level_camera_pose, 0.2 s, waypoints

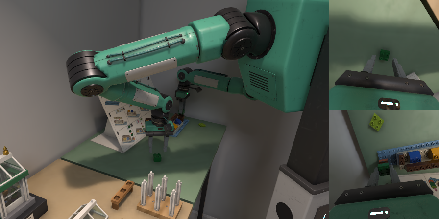R 138 543 1322, 1 100 -1, -38 0 -92, 31. L 12 554 906, 1 100 0, -98 1 -18, 50. Base. Camera 608, 3 38 92, 100 -7 0
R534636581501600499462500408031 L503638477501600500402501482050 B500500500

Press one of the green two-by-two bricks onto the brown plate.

R534638581500600500462500408021
